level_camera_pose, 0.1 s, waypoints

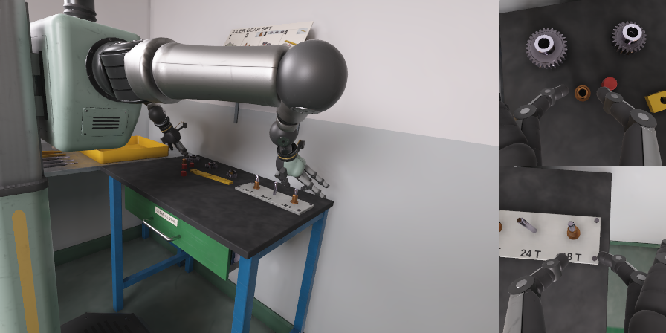R 183 266 821, 35 79 50, 85 -4 -53, 38, tips 0 -29 145, 23 100 132, 0 27 146, -23 102 129. L -301 303 1272, 45 80 39, 60 6 -80, 37, tips 0 28 145, 23 -102 129, 0 -27 147, -23 -102 129. Base. Camera 1153, 3 25 97, 99 -11 0
R546567455535579550585496447038t500500500i500500500m500500500r500500500 L425576568545580539560506420037t500500500i500500500m500500500r500500500 B500500500

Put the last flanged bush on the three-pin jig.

R546567456535579550585496447039t500499500i500504496r500500501 L425577568546580538557506418037i500500501 B499500500
